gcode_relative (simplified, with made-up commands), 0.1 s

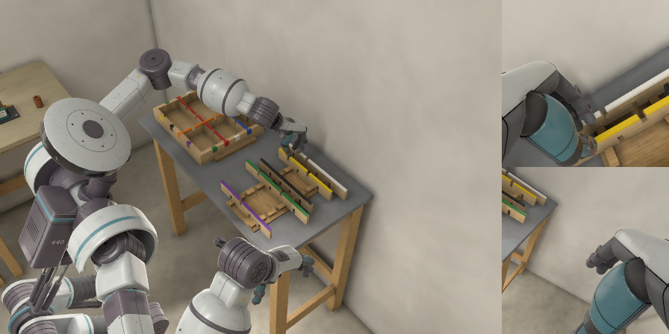R 377 -582 297, 0 0 -100, 100 0 0, 119, tips 21 -14 152, 30 130 154, 6 130 155. L 837 -89 114, 0 -1 -100, -100 0 0, 17, tips 21 -39 153, 33 -77 155, 9 -77 154. Base. Camera -40 -1067 1366, 40 57 -72, 81 -59 -2

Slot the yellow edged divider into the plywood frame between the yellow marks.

T2 G91 G1 X1.2 Y-16.3 Z-0.9 A0.0 B0.4 C0.2 S16.9
